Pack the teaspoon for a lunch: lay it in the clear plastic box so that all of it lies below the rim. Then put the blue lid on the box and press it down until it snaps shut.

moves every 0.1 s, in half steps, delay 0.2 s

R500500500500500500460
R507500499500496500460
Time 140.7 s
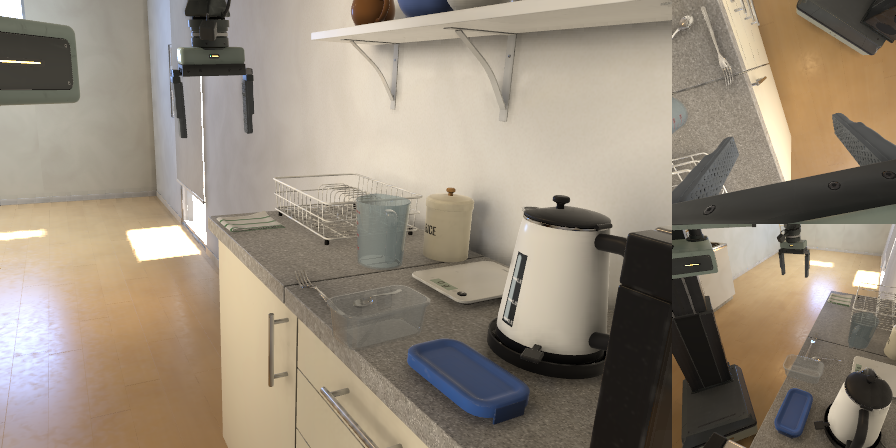C515 R446528501503600508409506458110e432461473

R514500499502490499460
R526500497502482496500
R535498495503476495460
R543498493503470495465
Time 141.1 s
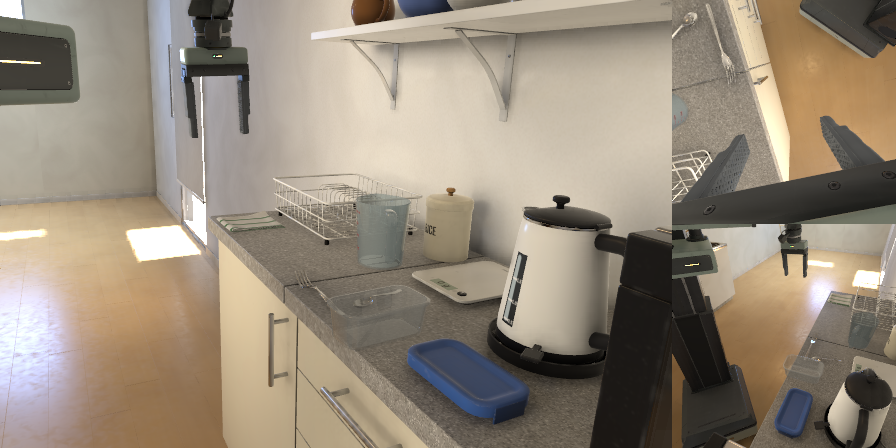C515 R448528501503600509411507454071e433461473

R548498492502468493500
R551498492502466493500
R551498492502466493500
R551498492502466490500
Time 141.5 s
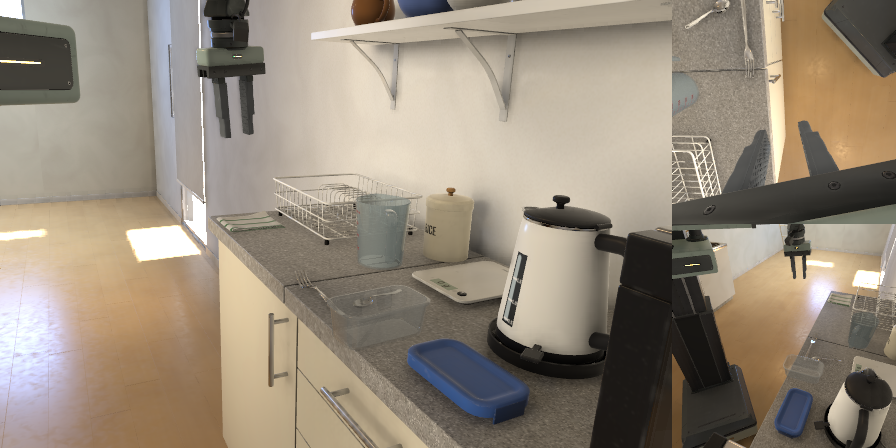C515 R457528500506599512424512436035e439461471

R551498492502466490500
R552498491502466490500
R552498491500466490500
R552498491500466490500
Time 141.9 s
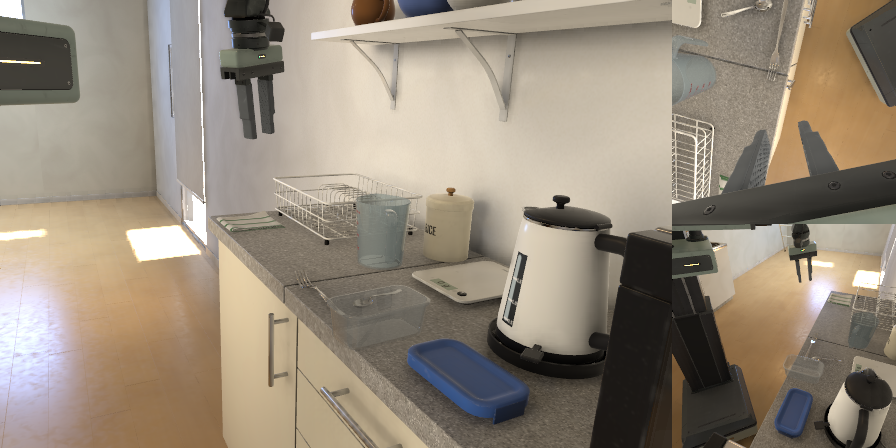C515 R468527498508599515443517419035e447461468

R552496491501466489500
R554496490501466489500
R554496490498466488500
R554498490498466488500
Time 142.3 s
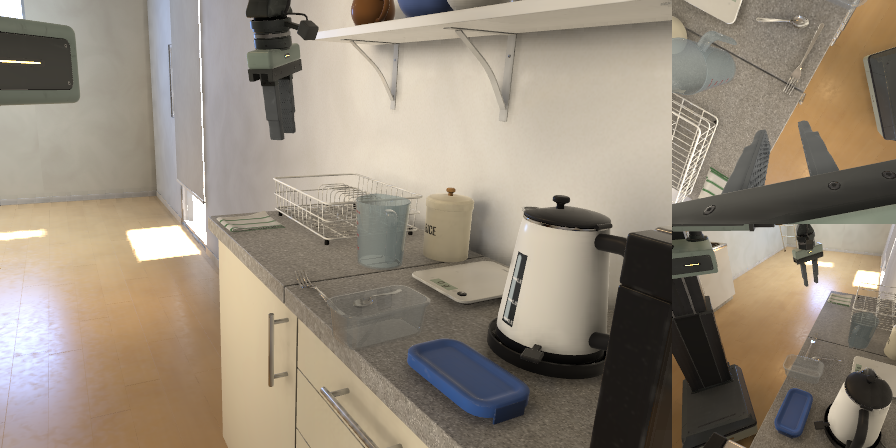C515 R479527496511598518466520408035e455461465

R552498491498466488500
R554496490498466488500
R554496490497466487500
R555496488499466486500
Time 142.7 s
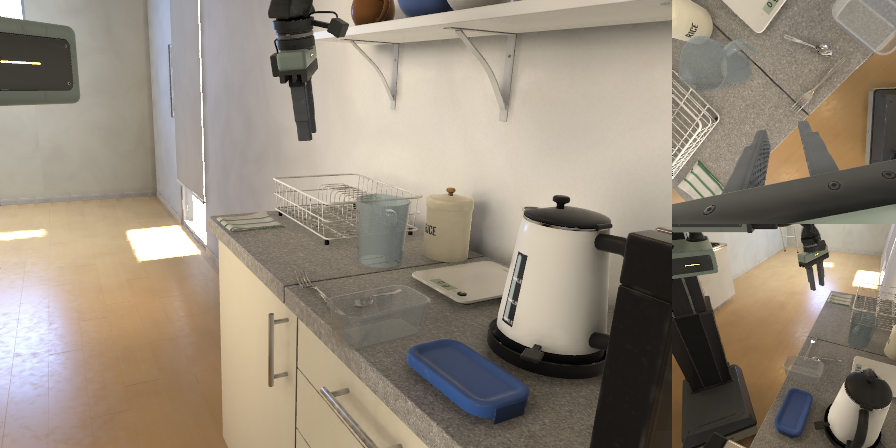C515 R490526494514597520492521403035e463461463

R555496488499466486500
R554496487497466487500
R555496488496466485500
R555496488496466485500
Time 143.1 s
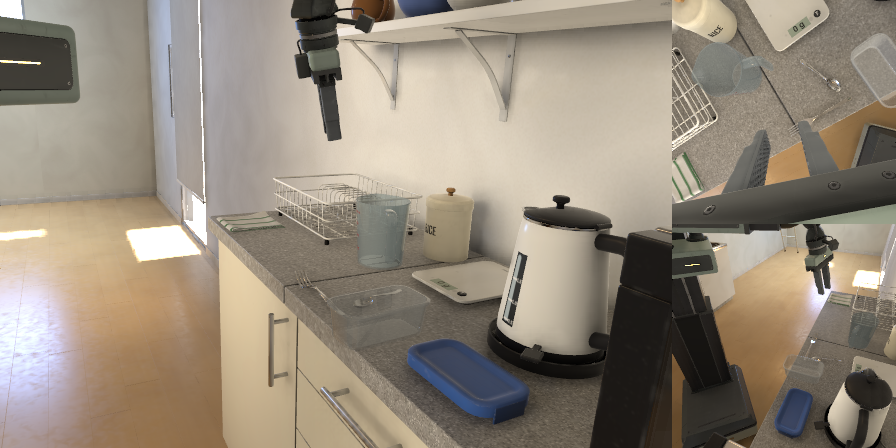C515 R500526492517596522515520403035e471461460

R554496487496466485500
R555496486493468485500
R554496487493468485500
R552494488493468485500
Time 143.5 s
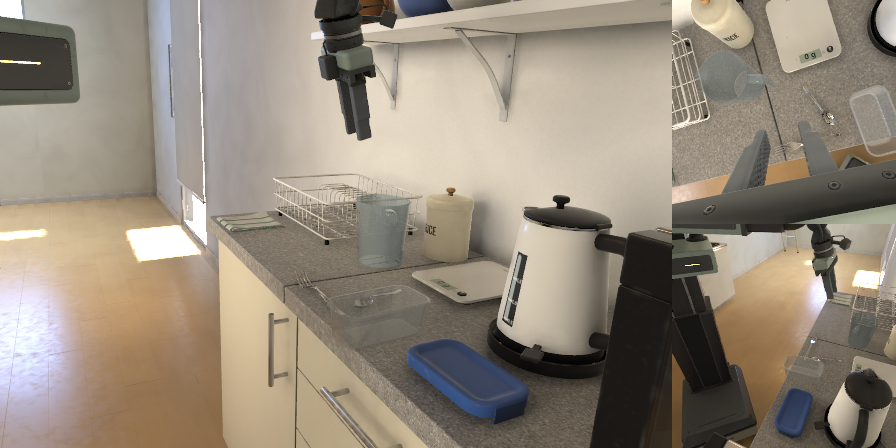C515 R513525489521595524544513411035e479461457

R550494488494468487500
R542496489496474488500
R532498492497480490500
R520498496496488493500
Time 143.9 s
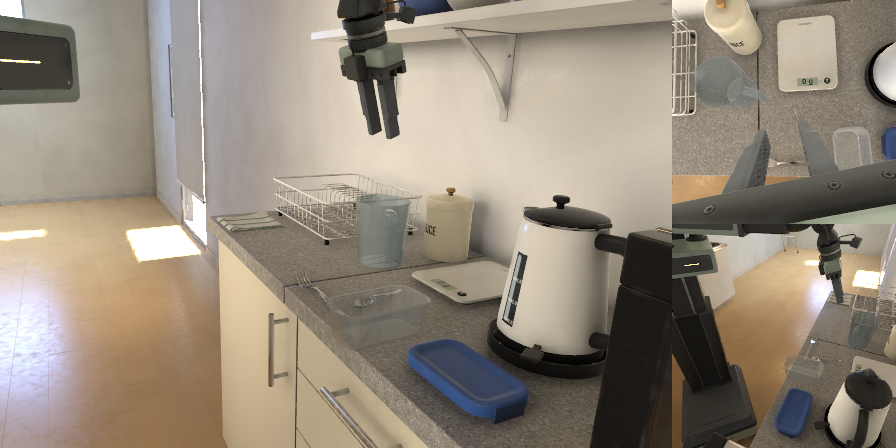C515 R523524487524594525562505422035e486461455

R509498498
hold
hold
R500500500
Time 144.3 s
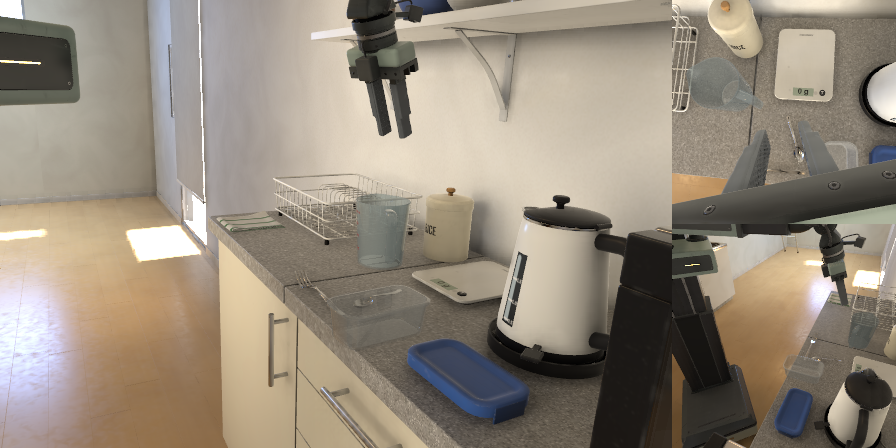C515 R528524486527593525569500428035e489461454

R500504500
R500514500e502514499
R500524500e502524499
R500532500e502532499
R500540500e503538500
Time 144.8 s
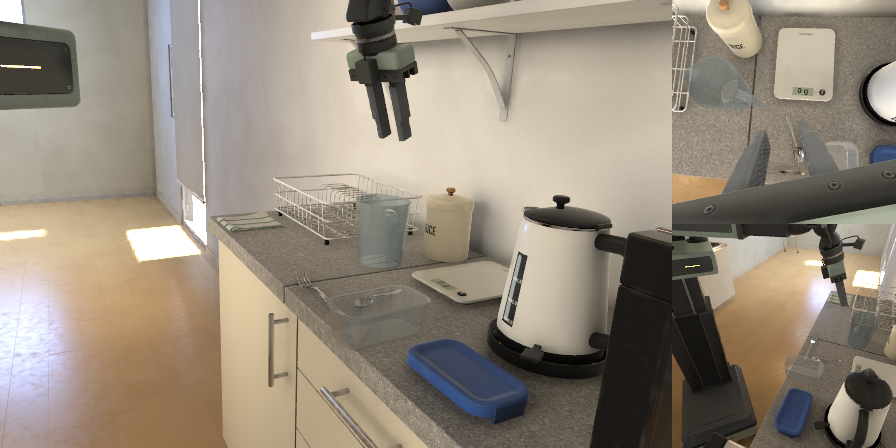C515 R528525486527593525569500428035e489462454

R500548500e504544502
R500556500e507546505
R500558500e507546505
R500556500e505546503
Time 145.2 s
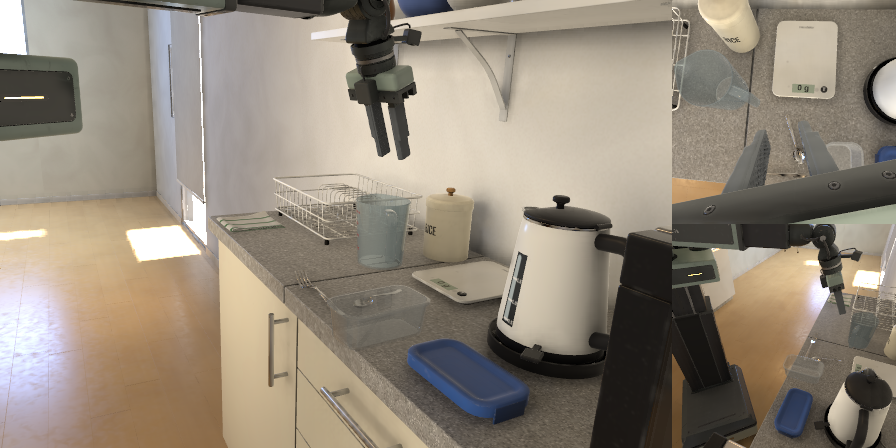C515 R528534486526593525569500428035e489470454

R500556500e504546502
R500556500e503546500
R500554500e500546500
R500554500e500546500
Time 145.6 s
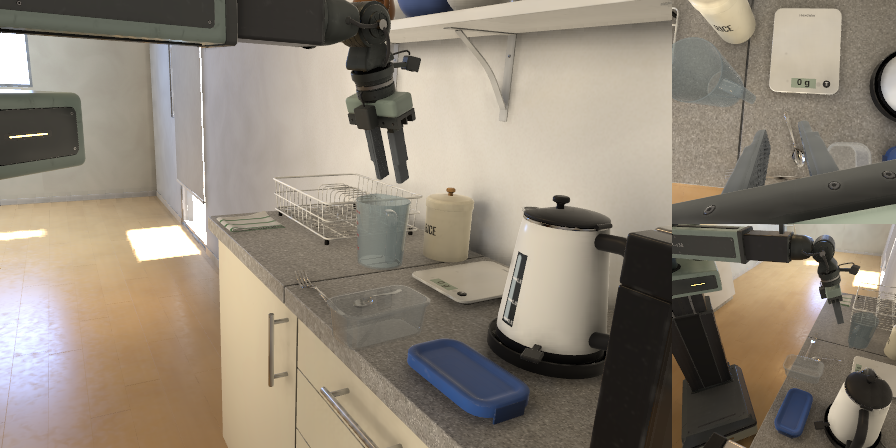C515 R528544486526594524569500428035e490480455

R499554498e500546500
R500554500e502546499
R500554500e503546500
R500554500e503546500
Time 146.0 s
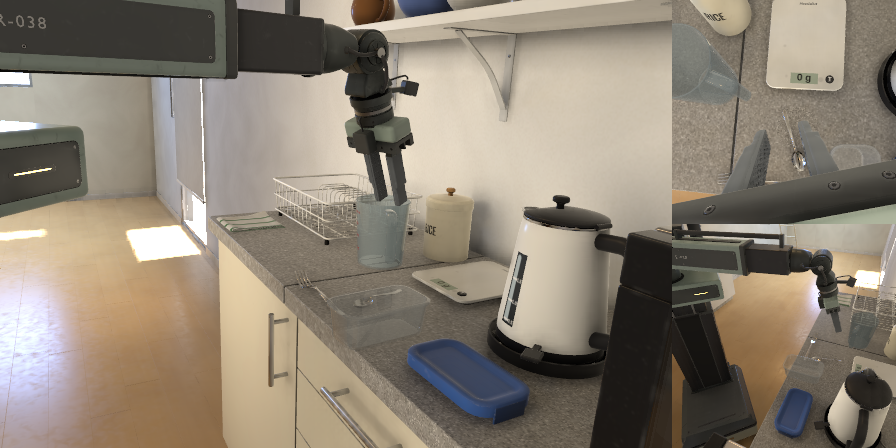C515 R528554486526594524569500428035e490490455

R500558500e504546502
R500556500e504546502
R500554500e500546500
R500556500e500546500
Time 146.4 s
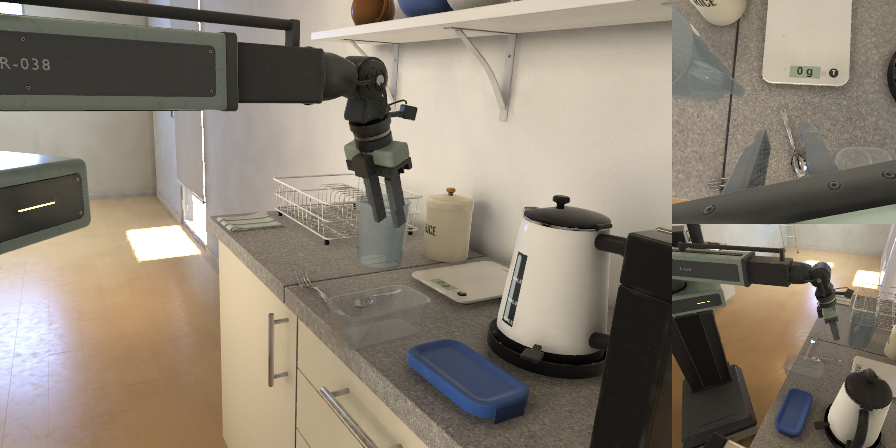C515 R528565486525594524569500428035e490500455

R500556500e503546500
R500556500e503546500
R499554498e500546500
R500556500e500546500
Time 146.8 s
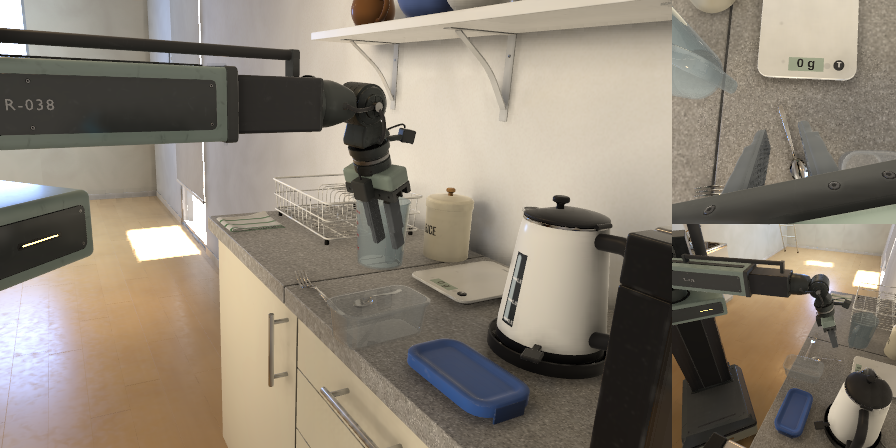C515 R528575486525594524569500428035e490510455

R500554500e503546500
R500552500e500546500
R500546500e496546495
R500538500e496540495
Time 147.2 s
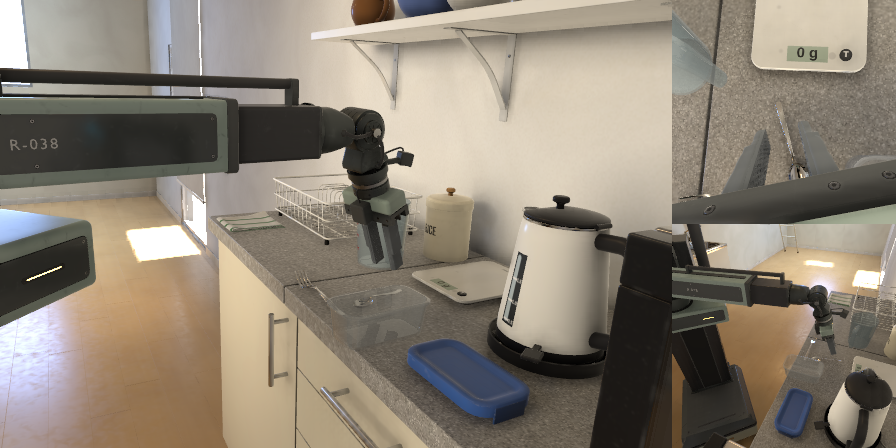C515 R528584486526594524569500428035e490520455

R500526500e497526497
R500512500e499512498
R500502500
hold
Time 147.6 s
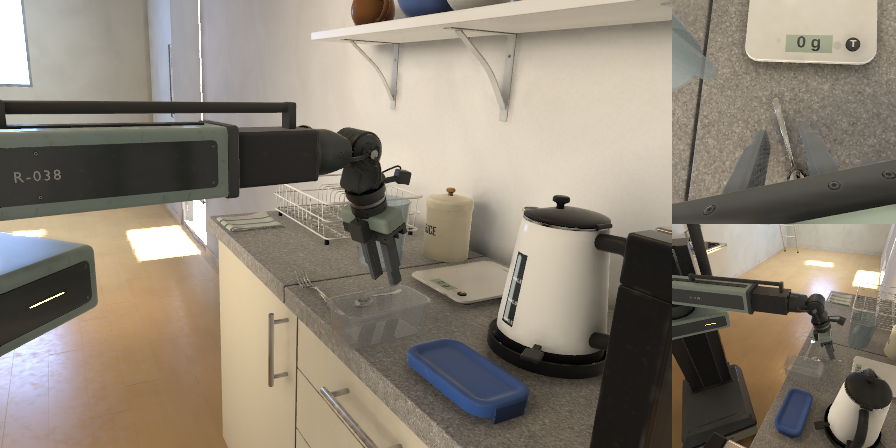C515 R528591486527593525569500428035e489529454

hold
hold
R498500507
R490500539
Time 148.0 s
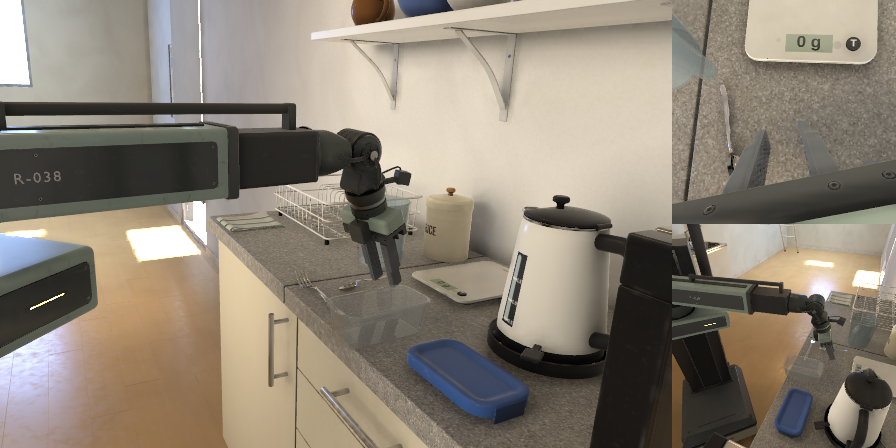C515 R528592486527593525569500428035e489529454

R483500574
R476500594
R478498590
R486498555
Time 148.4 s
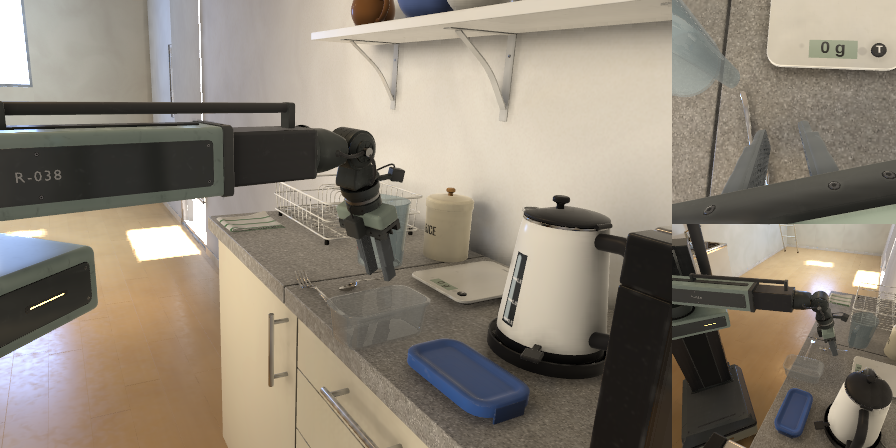C515 R525592496527593525569499428035e488529461

R495498519
R498498501
hold
hold
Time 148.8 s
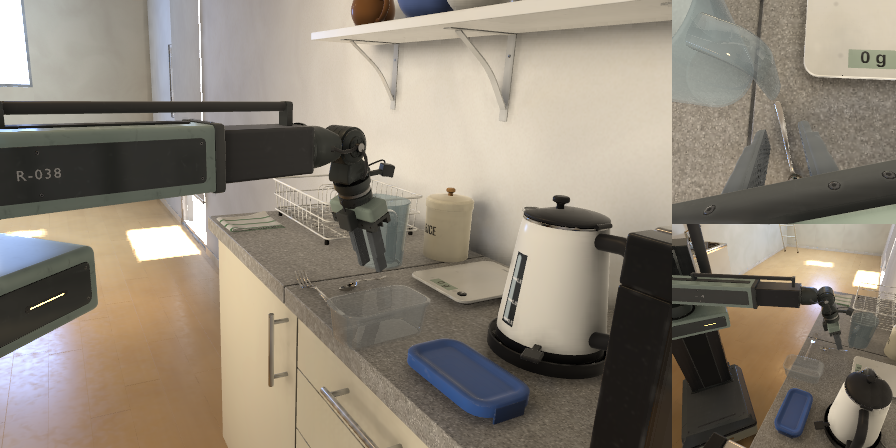C515 R523592506527593525569499428035e486529472

hold
R500500500
R500502500
hold
R500504500
R500504500
R500506500
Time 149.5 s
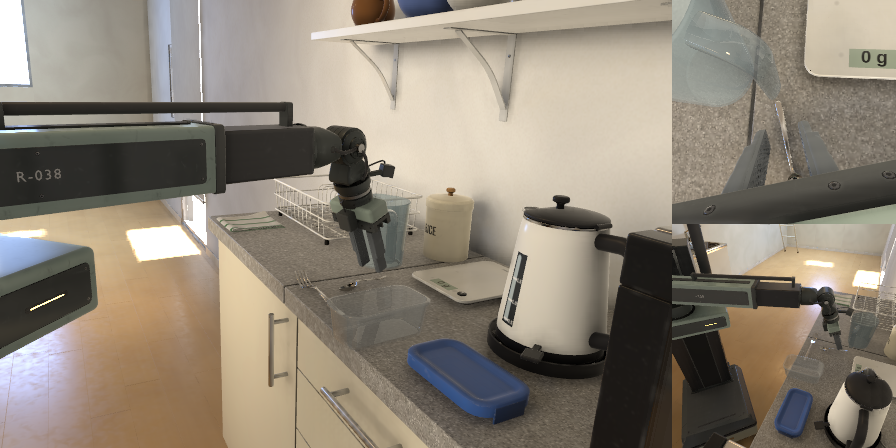C515 R523592506527593525569500428035e486529472

R500506500
R500508500
R500508500
R500508500
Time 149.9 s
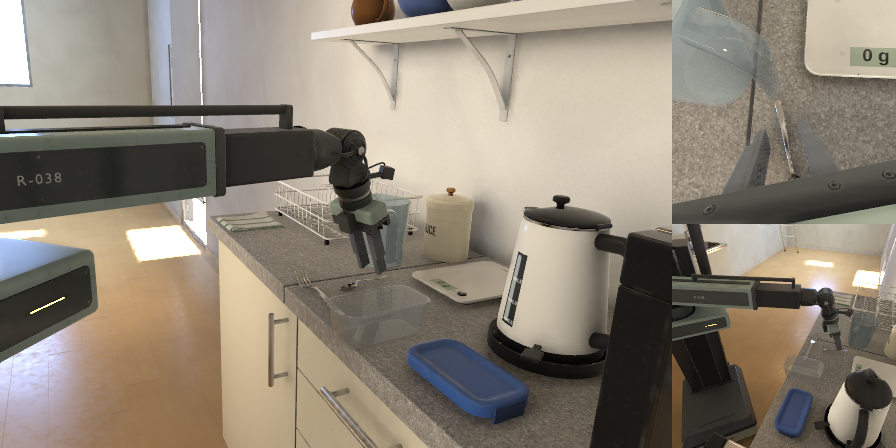C515 R523593506527593525569500428035e486531472

R500508500
R500508500
R500510500
R500510500
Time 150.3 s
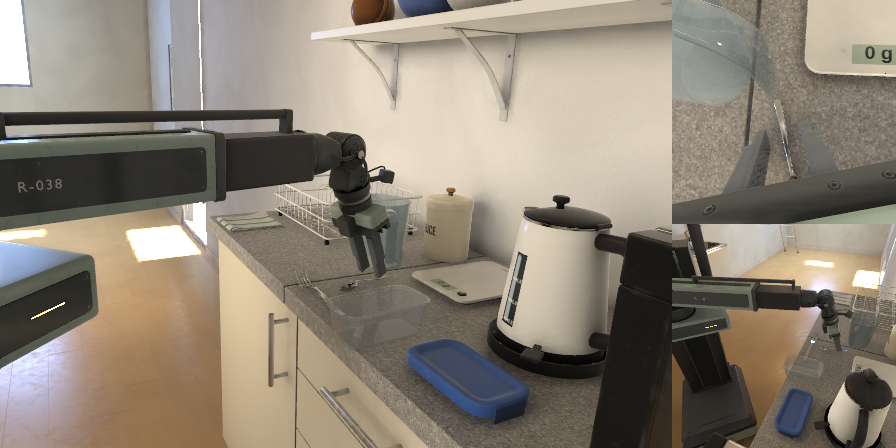C515 R523595506527593525569500428035e486532472

R500510500
R500510500
R500510500
R500512500
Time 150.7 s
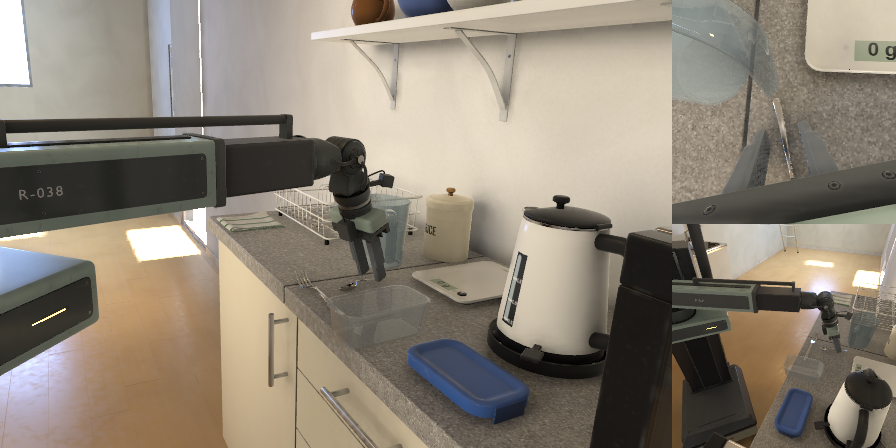C515 R523597506527593525569500428035e486534472

R500510500
R500510500
R500510500
R500500500e500498500
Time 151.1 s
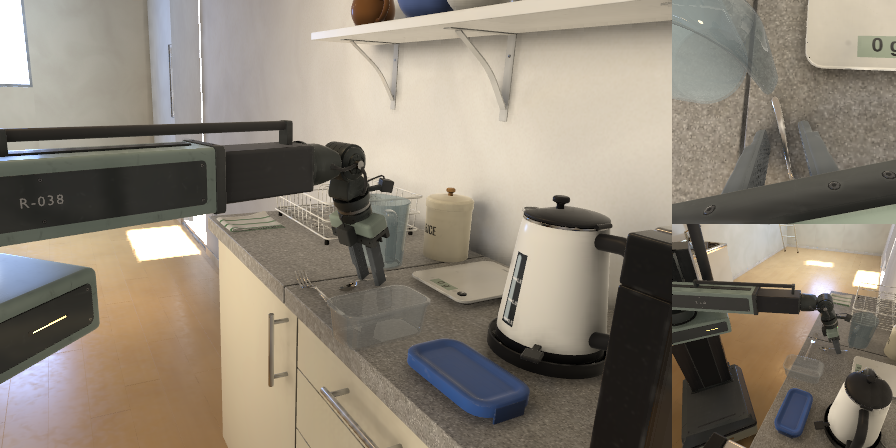C515 R523599506527593525569500428035e486537472

hold
hold
hold
hold
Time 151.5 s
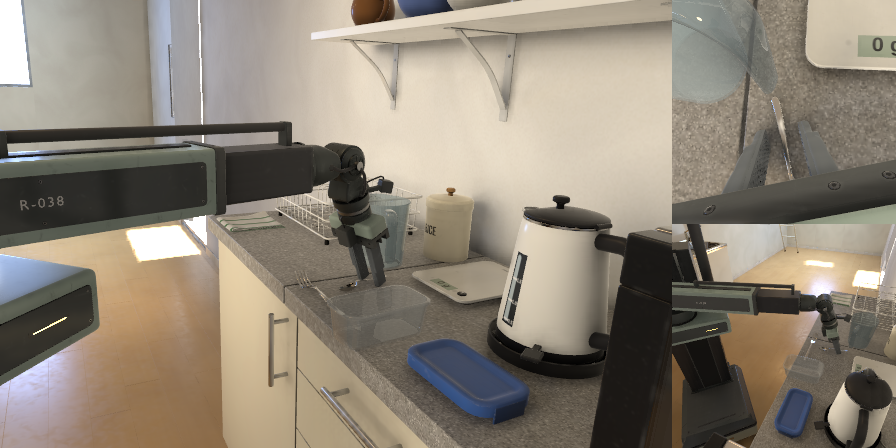C515 R523599506527593525569499428035e486537472

R500500500500500500465
hold
hold
hold
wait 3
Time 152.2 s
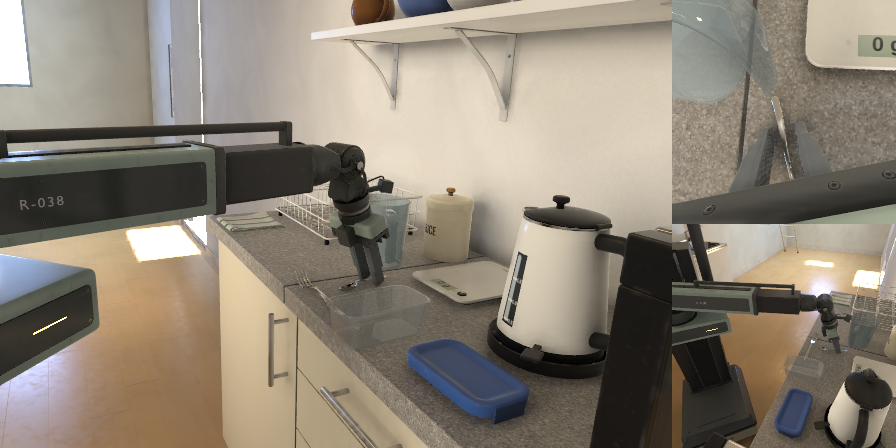C515 R523599506527593525569499428012e486537472

hold
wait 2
R500498500
R500494500
R500488500
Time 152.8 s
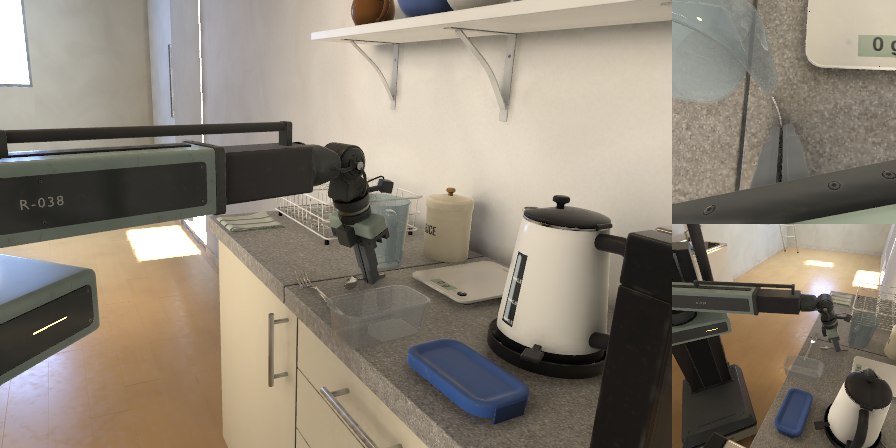C515 R523599506527593525569499428002e486537472

hold
hold
hold
R503500459
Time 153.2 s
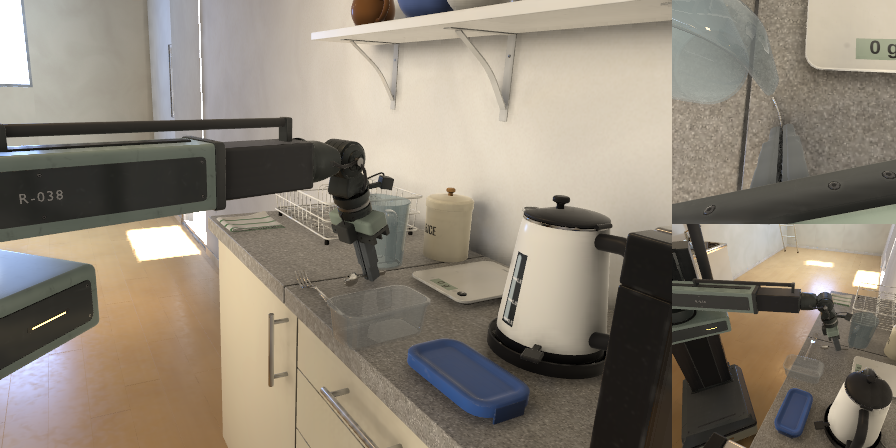C515 R523598506527593525569499428002e486535472

R503498425
R502498439
R502500477
R502502499
hold
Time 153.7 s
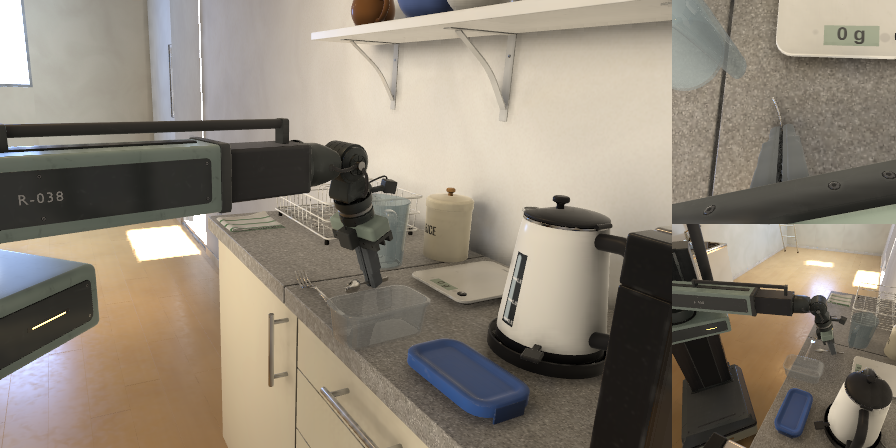C515 R523597496527593526569500428002e486535463

hold
R500490500e500492500
R500474500e500474500
R500456500e499460498
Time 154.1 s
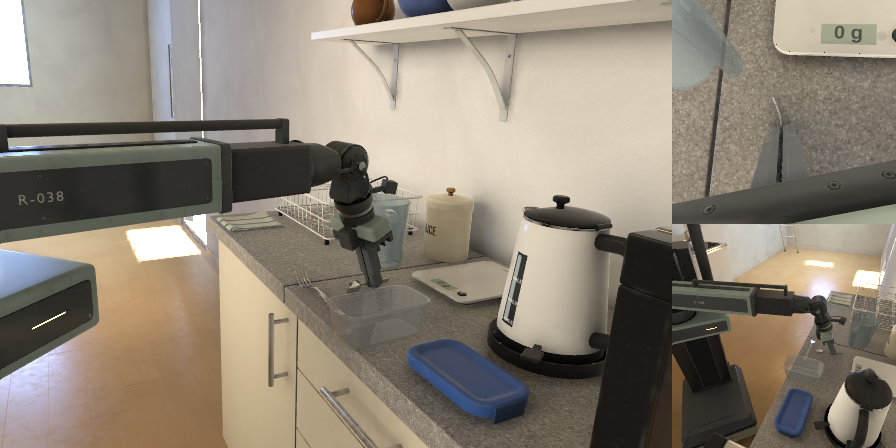C515 R523598495527593525569499428002e486535463

R500446500e496454495
R500440500e494454492
R500442500e495454494
R500446500e499454498
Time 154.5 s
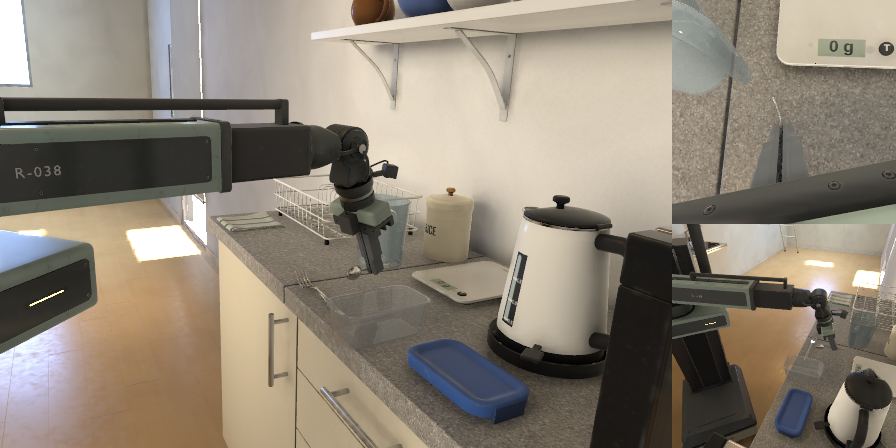C515 R523589495528593526569499428002e485528462

R500458500e507454505
R500474500e507472505
R500492500
hold
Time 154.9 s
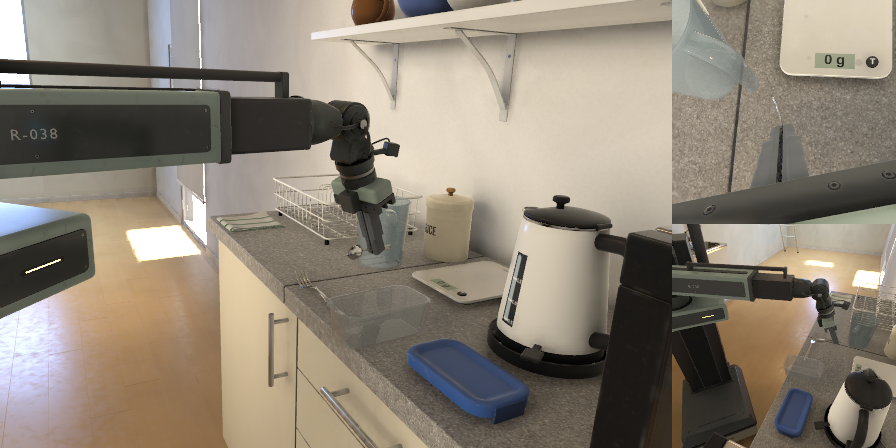C515 R523579495527593525569499428002e485518462

hold
hold
R501500476500504500500
R502500449500506500500
R504500422500510500500
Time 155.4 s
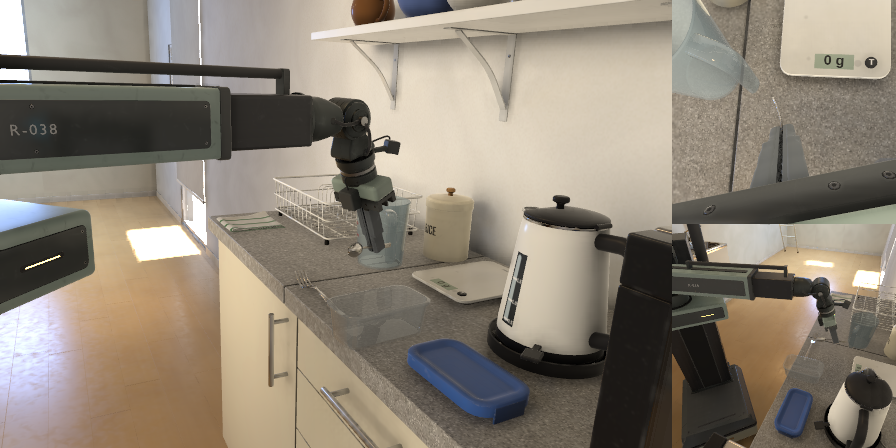C515 R523579495527593525569499428002e486517463

R505500408500512500500
R506500402500514500500
R506500400500514500500
R506502400498516501500
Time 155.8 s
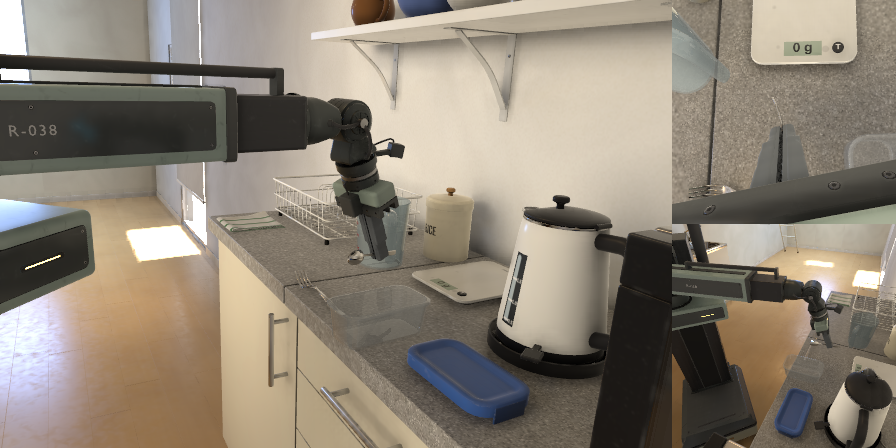C515 R524579481528593524564500424002e485517450

R506502402498516501500
R506502415498514501500
R502500433499510498500
R502500462499506498500
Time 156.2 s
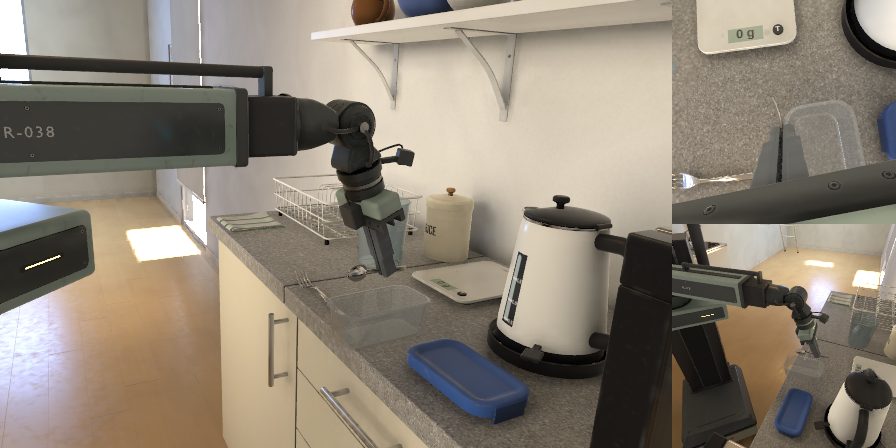C515 R526579460530593521556500417002e483517434

hold
hold
hold
hold
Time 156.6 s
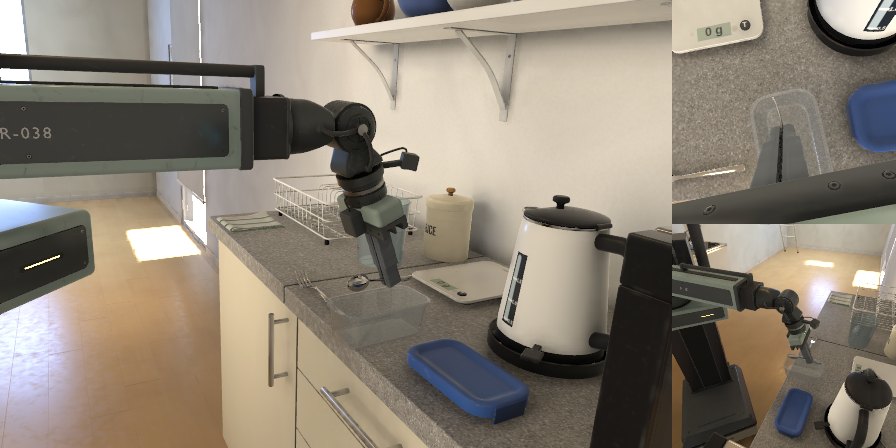C515 R526579451531593519552500414002e482517427

R500510500e500510500
R500526500e500526500
R500544500e503540500
R500554500e505546503
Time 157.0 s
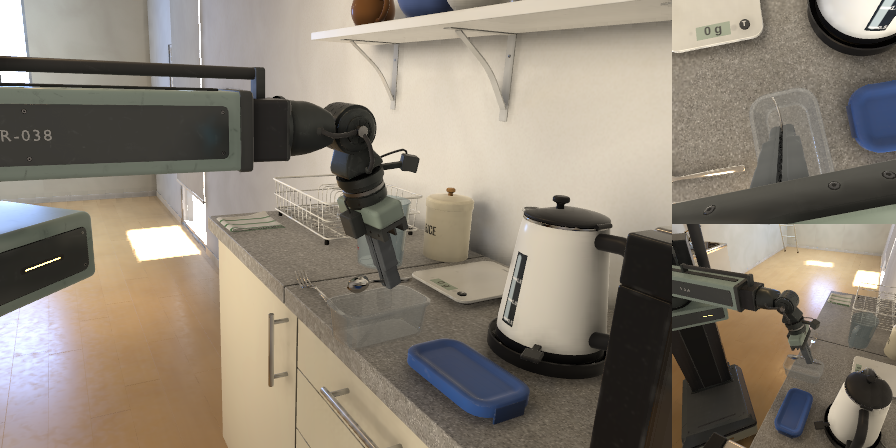C515 R526581451532593519552500414002e482518427

R500560500e509546505
R500556500e505546503
R500554500e503546500
R500544500e495546497
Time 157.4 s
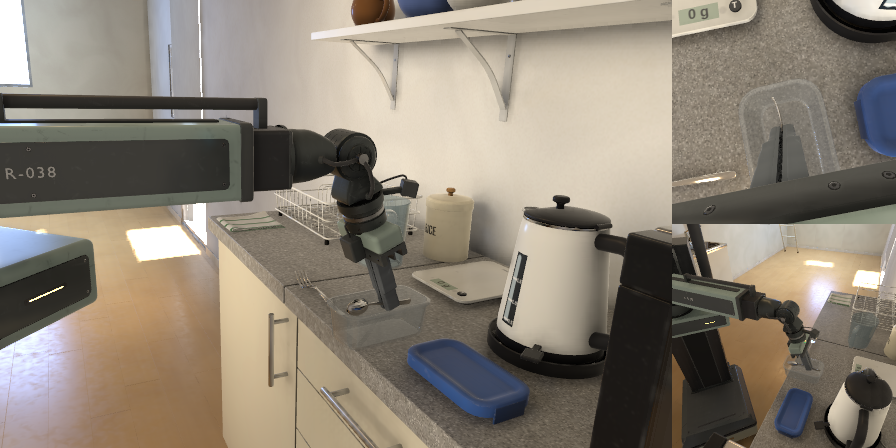C515 R526591451530594518552500414002e483527427

R500528500e495532497
hold
hold
hold
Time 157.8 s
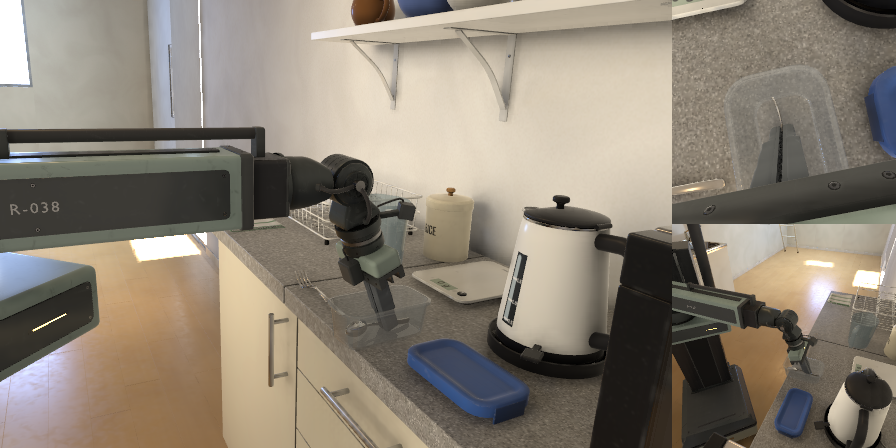C515 R526598451532593519552500414002e482536427

R500500500
R500500500500500500527
hold
hold
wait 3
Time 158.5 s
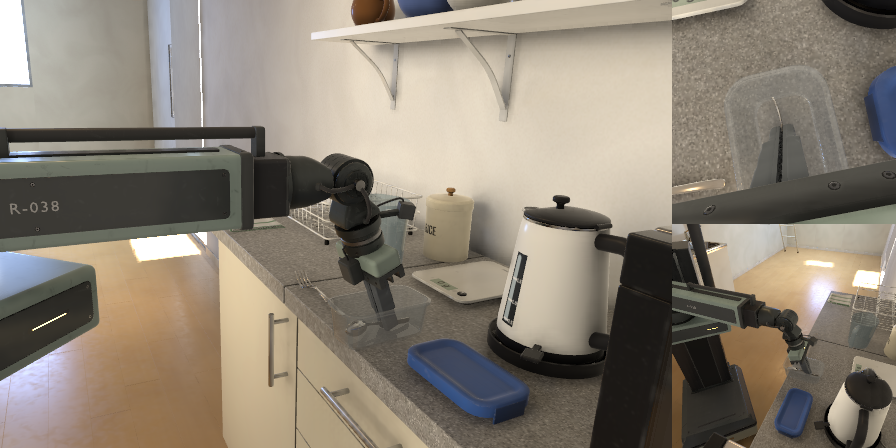C515 R526598451532593519552500414002e482536427

hold
hold
hold
hold
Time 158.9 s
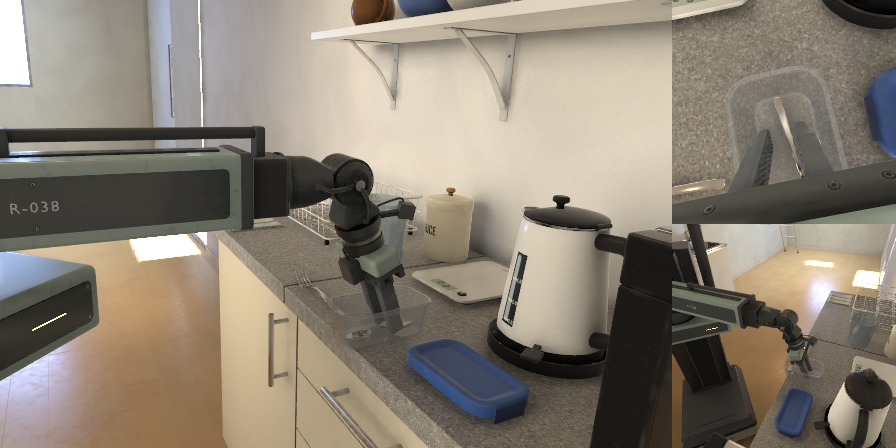C515 R526598451532593519552500414029e482536427

hold
hold
hold
R500498500
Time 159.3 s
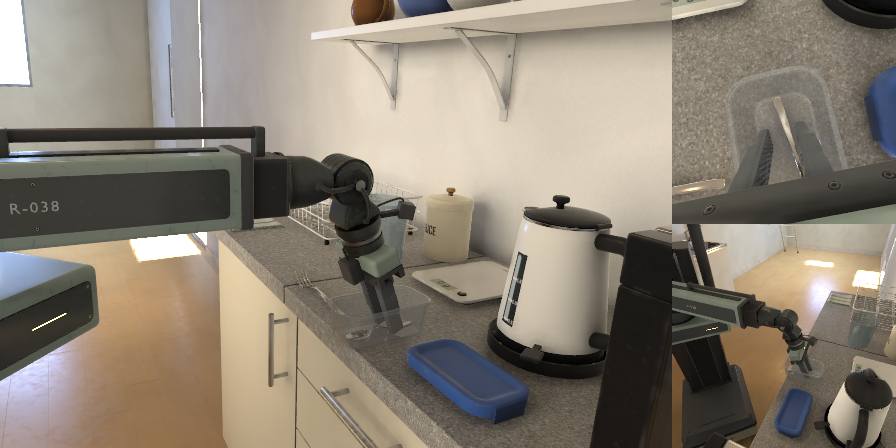C515 R526598451532593519552500414029e482536427

R500488500e500488500
R500472500e500472500
R500456500e499460498
R500444500e495454497
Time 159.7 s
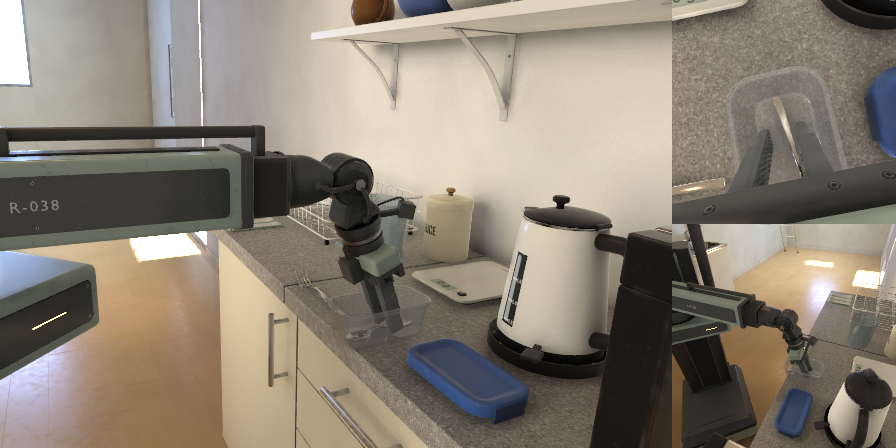C515 R526597451532593519552500414029e482535427

R500440500e491454495
R500444500e495454497
R500448500e500454500
R500458500e508454504
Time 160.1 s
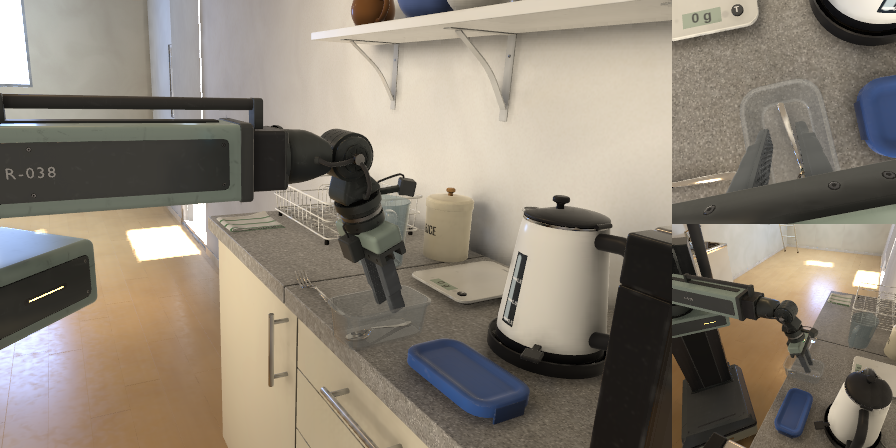C515 R526588451533592520552500414029e482526427

R499474498e505472503
hold
hold
hold
